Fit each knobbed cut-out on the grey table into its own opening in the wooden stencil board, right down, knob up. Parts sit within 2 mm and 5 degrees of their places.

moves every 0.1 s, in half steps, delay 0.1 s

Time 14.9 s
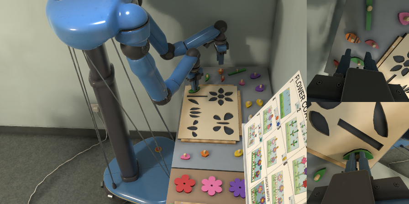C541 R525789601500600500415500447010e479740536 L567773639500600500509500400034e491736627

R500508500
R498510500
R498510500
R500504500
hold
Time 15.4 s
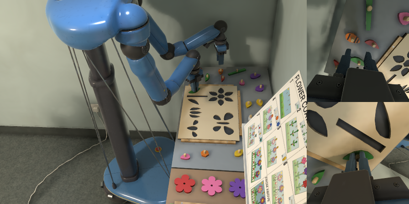C541 R525791601500600500415500447010e479740536 L567773639500600500509500400034e491736627

hold
R500502500500500500510
hold
hold
hold
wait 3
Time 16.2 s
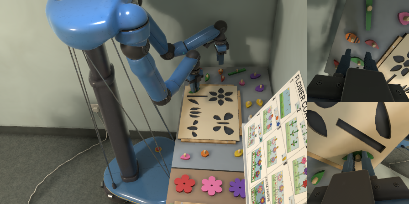C541 R525791601500600500415500447020e479740536 L567773639500600500509500400034e491736627

hold
L508502499500510500500
L518508499500522500500
L533514500500536500500
L543520500500550500500
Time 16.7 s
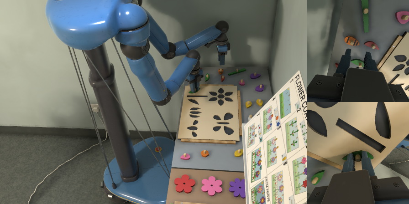C541 R524791601500600500415500447020e479740536 L570775639500600500497500400034e493735627

L547520498500556498500
R500496500 L547520498500556498500
R500476498 L547522498500556500500
R499456496500500500514 L547520498500554500500
R500458480 L547520498500554498500
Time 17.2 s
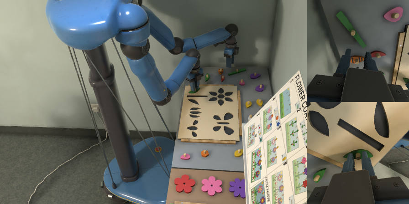C541 R525788601500600500415501447020e479740536 L583781639500600500446500416034e503729628

R498468455 L547520500500554498500
R498484420 L535514500500542500500
R498496392 L523508498500526500500
R495500381 L511504498500514498500
R494500379
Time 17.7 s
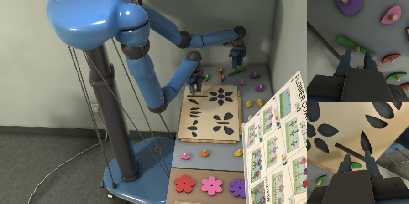C541 R524782581500600501415501447034e473743526 L593785639500600500419499442034e514721629

R496502379
R497502382
R497502382
R496502379
R496500379
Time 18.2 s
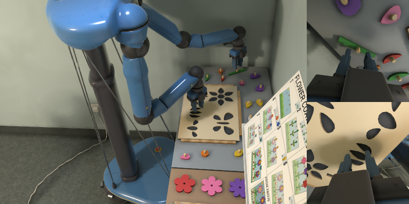C541 R523782548500600501415501447034e458744510 L593785639500600500418500443034e513721629

R498500380
R498498380
R496496379
R496496379
R497496384
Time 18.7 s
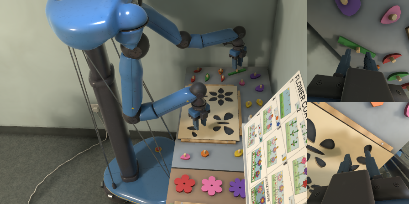C541 R522781515500600501415501447034e445743512 L593785639500600500418500443034e513721629

R499496408
R499498439
R500500469
hold
R500500498
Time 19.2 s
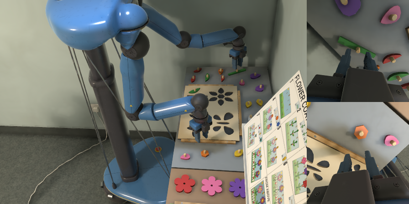C541 R522780497500600501415501447034e447743518 L593785639500600500418500443034e513721629

hold
L500502500500500500496
L500514500
L498526500500500500488
L498530500
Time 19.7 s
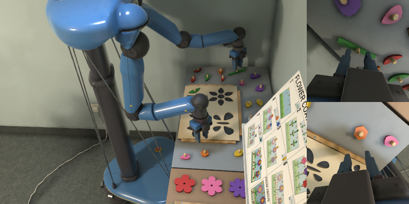C541 R522780497500600500415500447034e447743518 L593788639500600500418500443028e514721629

L500526500
L500516500
L500504500
hold
L500498500500500500478
hold
